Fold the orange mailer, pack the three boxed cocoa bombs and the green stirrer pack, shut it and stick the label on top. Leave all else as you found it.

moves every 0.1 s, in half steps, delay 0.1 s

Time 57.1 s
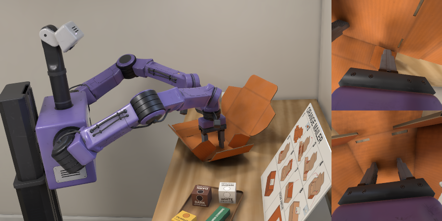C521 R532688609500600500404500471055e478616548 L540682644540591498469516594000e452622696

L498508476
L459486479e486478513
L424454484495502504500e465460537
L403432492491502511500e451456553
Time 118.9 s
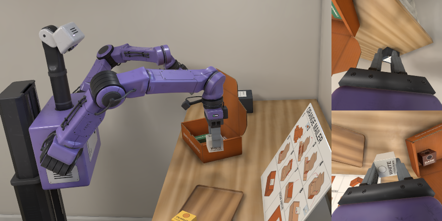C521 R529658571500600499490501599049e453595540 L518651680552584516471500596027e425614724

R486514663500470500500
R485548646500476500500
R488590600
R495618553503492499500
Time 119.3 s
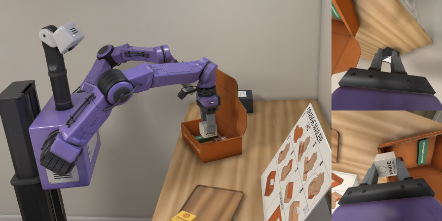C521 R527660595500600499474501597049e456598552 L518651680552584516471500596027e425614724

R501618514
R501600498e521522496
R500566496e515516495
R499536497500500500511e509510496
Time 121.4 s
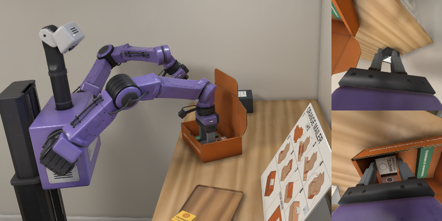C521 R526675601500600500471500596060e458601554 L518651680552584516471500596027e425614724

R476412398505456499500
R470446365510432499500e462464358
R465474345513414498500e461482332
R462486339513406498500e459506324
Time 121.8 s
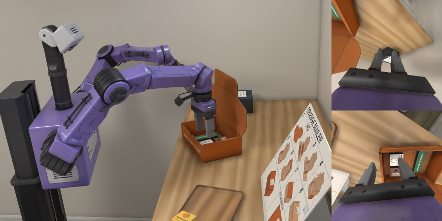C521 R522660584501600504448497585063e451594534 L518651680552584516471500596027e425614724

R460492338513402498500
R458494337511402497500
R458494337511402497500
R459494335511402497503
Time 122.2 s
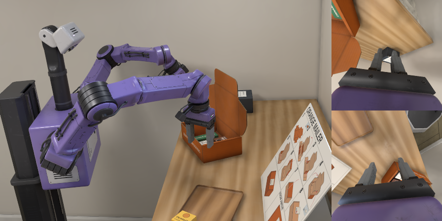C521 R516659558498599511411493545063e443598507 L518651680552584516471500596027e425614724

R459494335513402498500e451572381
R457494334512402500500e453574398
R457494334512404500500e455574414
R458496333511404497500
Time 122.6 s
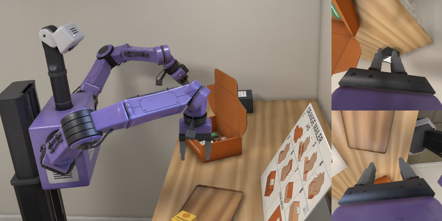C521 R509657531492598516401494490066e435610488 L518651680552584516471500596027e425614725

R458496333511404497500
R457500334511406497500
R462516346510420499500
R467534365507438500500
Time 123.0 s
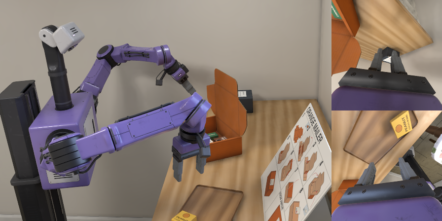C521 R503656503486597517420499440066e429620480 L518651680552584516471500596027e425614724

R479554409502462501500
R489564452
R496550484
hold
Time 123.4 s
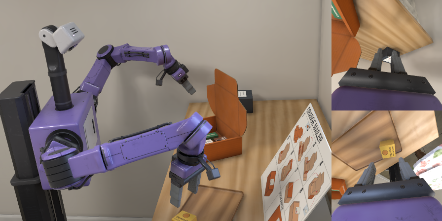C521 R499663489482597516434500425066e427625477 L518651679552584516471500596027e425614724

R500508500500500500500
hold
hold
hold
R493536500500502500500
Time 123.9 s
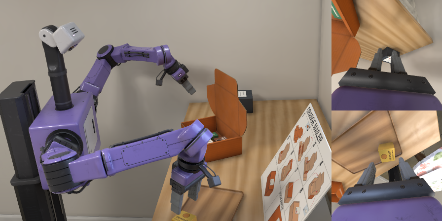C521 R499667489482597516435500424066e427627476 L518651680552584516471500596027e425614724

R487568502500504500496
R487588502
R493580500500502500497
R498552499
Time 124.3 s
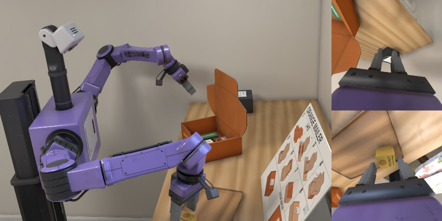C521 R498679489482597516433500425059e425632474 L518651679552584516471500596027e425614724

hold
hold
R500500500500500500496
R500500500
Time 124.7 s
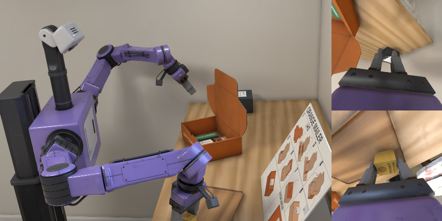C521 R498682489482597516433500425055e424633474 L518651680552584516471500596027e425614724

R500502500500500500496
hold
R499500502500500500496
hold
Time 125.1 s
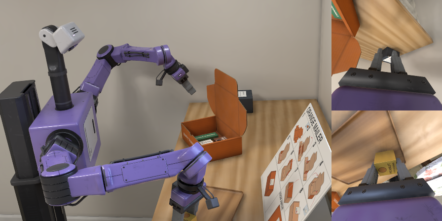C521 R498682489482597516433500425049e424633474 L518651680552584516471500596027e425614724

R500500500500500500496
hold
R500502500500500500496
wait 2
R500466500
R501430505501500498505e504484505
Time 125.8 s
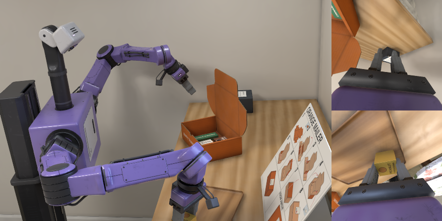C521 R498681489481597516433500425049e424633474 L518651680552584516471500596027e425614724

R508396535501502498500
R516392572500504500500
R526414615499510502500
R535444643499516502500
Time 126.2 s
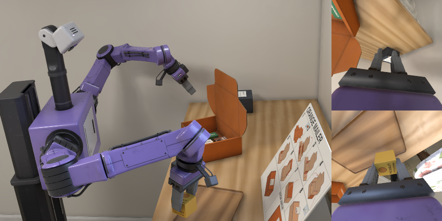C521 R499667495483597516432500426049e426629475 L518651679552584516471500596027e425614724

R538472658500520500500
R539484664501522498500
R540488666503522499500e559456557
R539488668503522499500e564458565
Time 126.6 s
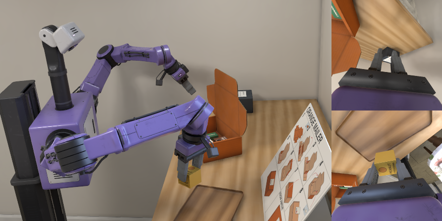C521 R505661521484597517425499434049e434618483 L518651680552584516471500596027e425614724

R541490669503522499500
R541490669503522499500
R542490667501522498500
R542488667501522498500
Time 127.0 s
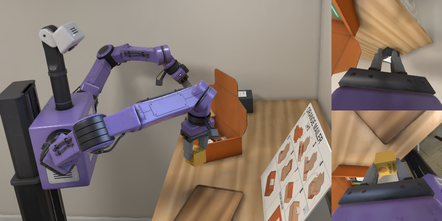C521 R513659552486597520416499445049e448608499 L518651680552584516471500596027e425614724

R542488667501522498500e561476610
R541488669501524498500e560486616
R541490669503522499500
R542490667503522499500
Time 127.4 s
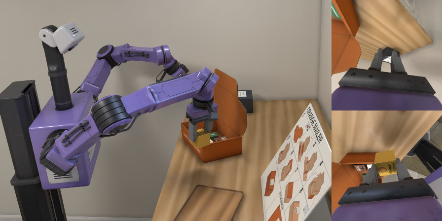C521 R518657576489597521411499455049e455605514 L518651680552584516471500596027e425614724

R542492667503522499500
R543498666501522498500
R540524655501518498500
R536558634502514497500
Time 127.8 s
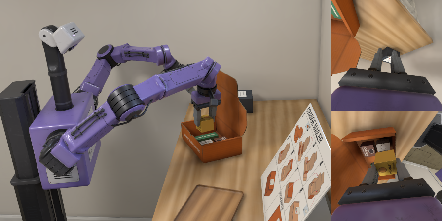C521 R526656607491597522406499467049e464608544 L518651680552584516471500596027e425614724

R526596591
R517618547
R510616515501502498500
R505598499
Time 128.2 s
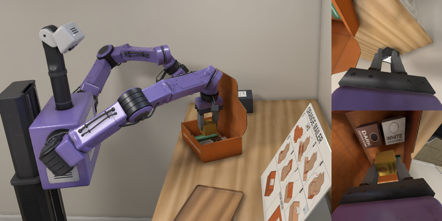C521 R529673619493597523404500470049e468616553 L518651680552584516471500596027e425614724

R504564498
R501536498500500500511
R501514498
hold
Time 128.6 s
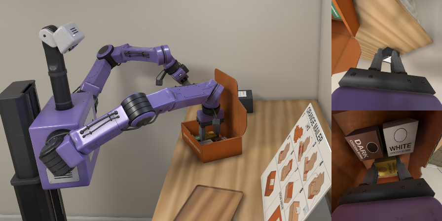C521 R529682619493597523404500471060e469619552 L518651680552584516471500596027e425614724

hold
hold
hold
R498454499 L500462493
R498408496500502500496e488476497 L501420487
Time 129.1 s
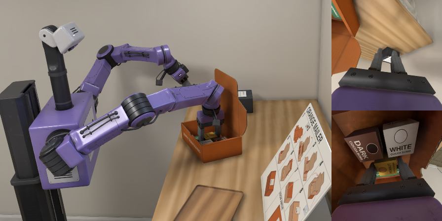C521 R529681618493597523404500471060e469618552 L518651680552584516471500596027e425613724

R494362483501508498500 L500378479
R490348462501518498496 L498360476e502442457
R489348436501546498500 L499354474e503440451
R488356417503572499496 L499356474e506442446
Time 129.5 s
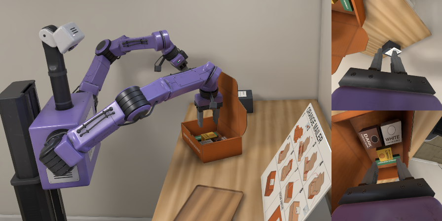C521 R528657613496597524402501480052e465609548 L518629676552584516471500596027e426604718

R488362401503594499500 L500370477e506446446
R489366392503602499496 L499390478e505456452
R488368389503604499500 L499428486
R488370389503604499496
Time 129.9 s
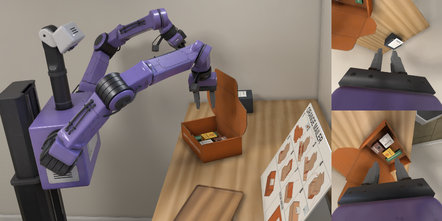C521 R526635596511596524406502535044e452594537 L518610672552584516471500596027e427596709

R486370388503604499500
R487370386503604499497
R487370384503604499500
R487372386501602498497
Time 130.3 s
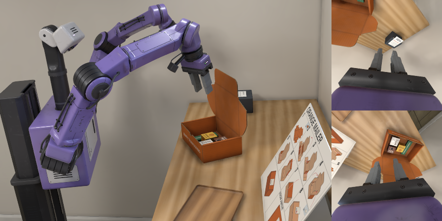C521 R524613578523596516442500582037e439585534 L518609672552584516471500596027e427596709

R489382396501594498500
R490400413501580498500
R494434443500552500500
R496468470500528500500 L500500500
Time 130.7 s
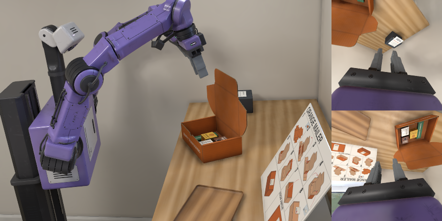C521 R522597564529596506483499599034e436583537 L518609672552584516471500596027e427596709

hold
hold
hold
B501500501
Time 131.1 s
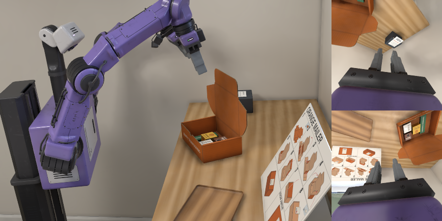C521 R522594561529596503491500600034e436583538 L518609672552584516471500596027e427596709

B506500511
B517500529
R504500505 L502502504 B527501548
B533502558
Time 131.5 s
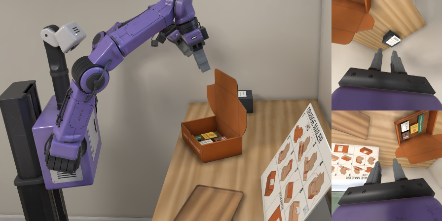C521 R527594567530595505486499599034e441583540 L518608678552583519466500594027e426596710

R508504509499498502500 B533502556
L498500503 B527501543
B515500524
R492496491
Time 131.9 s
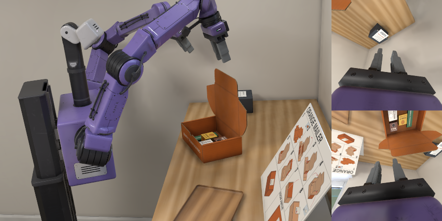C521 R545595592527596508471500596034e463583551 L519610700548584525453500588027e422596717

R492496491 L493494492
hold
L503500499
hold
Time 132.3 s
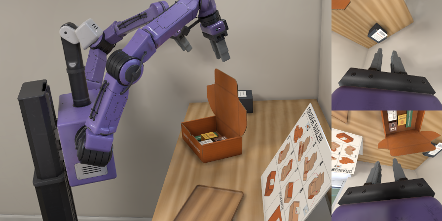C521 R544594591528596509470500595034e464583552 L518609699548584526453500588027e422596717

hold
hold
hold
hold
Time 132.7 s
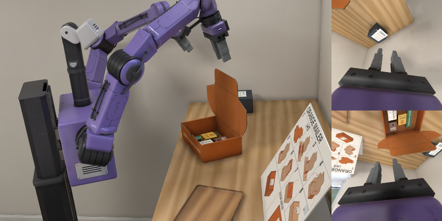C521 R544594591528596509470500595034e465583552 L518609699548584526453500588027e422596717

hold
R503540502 L510522483472492512497
R503580502 L519540463445484526494
R508624502 L528554444423478536500
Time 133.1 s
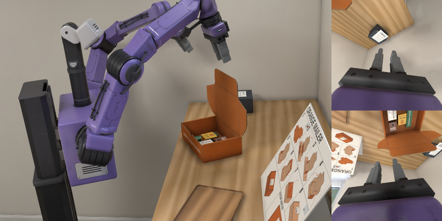C521 R544599591528596509470500596034e463582550 L519611697543589517449508586021e424595716

R510642503 L531556435417478540497e569518485
R510652503 L528552428415476539500e566528494
R507654504500502500500 L526546427412476539497e563538502
R502654504 L524542426412476539500e557544505
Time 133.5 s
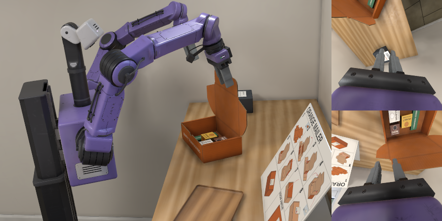C521 R546621592528596509470500595034e460581544 L524620687524595482436530571014e433597713

R500654500 L526540427412476539497e553552512
R497652498 L528540431413476538500e545560522
R490644497 L528540435413476538500
R489628496e517506494 L528544444412476539500
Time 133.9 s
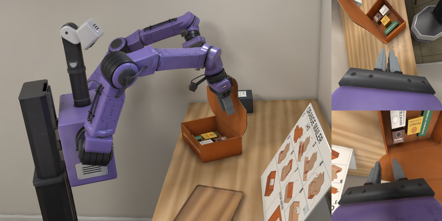C521 R546649592528596509471500596034e462582542 L529627674509575435418543538012e443608716

R486604496e517506498 L525548452412476539496
R490566497e513504498 L526550464414476540500
R495532497e504502500 L525554473414476540500
R498508499e502502501 L522554483413476538500
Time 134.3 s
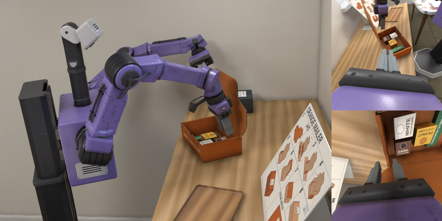C521 R544663592528596509471500596034e464583541 L533634667506543410407535510005e446617721

Re500502500 L522556490413476538495
L523558497415476539500
L523556500421478537500
R500500500 L517540503443484527500
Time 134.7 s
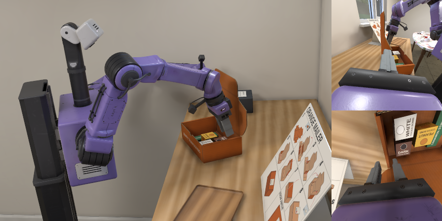C521 R544663592528596509471500596034e464583541 L537644665515497401402513485000e446633727

L508522502469490514500
hold
hold
hold
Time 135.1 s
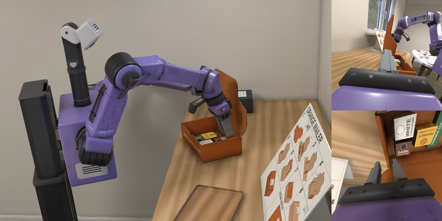C521 R544663592528596509471500596034e464583541 L538648666522479405403500478000e445641729

hold
R500526500 L499500495
R500552500 L495498488499502497510
R498570499 L496498484500502496507
R500568500500502500473 L498500483
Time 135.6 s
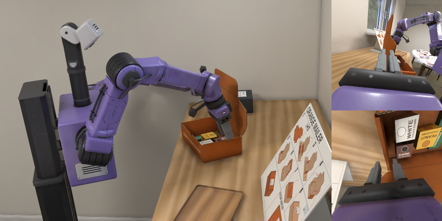C521 R544668592528596509471500596034e465584542 L538647665521479405402501478009e445641729

R500548500 L501500482501500498504
R500528500 L498500480
L492500477
R499514497 L490502473500500500517
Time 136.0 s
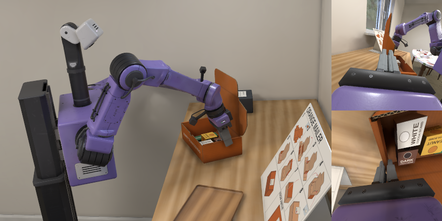C521 R544675592528596509472500596009e467585544 L538647662521479404402502478006e446641729

R499514497499500502497 L491502467
L493500461499500502513
L497500454
L501500450502500501508
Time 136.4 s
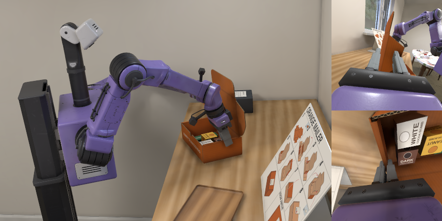C521 R544675592529595508472500596009e467585544 L536647656521479404402502478036e445640729

L504502445
L506502441502500501508
L513502443
L521500448500500500492
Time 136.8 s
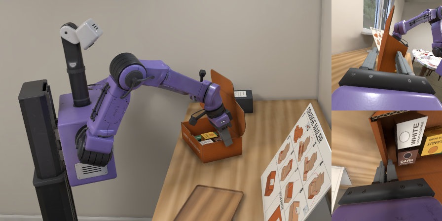C521 R544675592529595508472500596009e467585544 L536647647521480404402502479052e448640727

L525500452
L528500460500500500481
L526502471
L524502482499498502490
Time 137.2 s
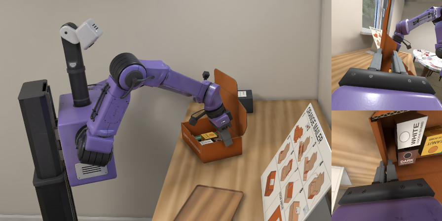C521 R544675592529595508472500596009e467585544 L540647640520480404402502479029e453640723

L518500492
L511500502
L507500504
hold
